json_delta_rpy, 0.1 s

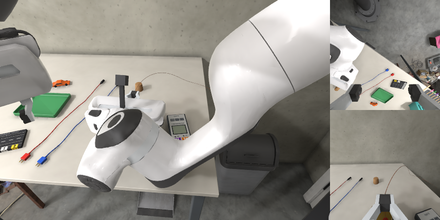R 633 26 131, 75 -66 0, -66 -75 0, 0. L 502 305 270, 0 0 -100, 0 100 0, 80. Camera 193 193 472, 64 -40 -66, -54 -84 -2

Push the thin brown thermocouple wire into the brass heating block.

{"right": {"position": {"x": -0.6, "y": 0.0, "z": -1.7}}}
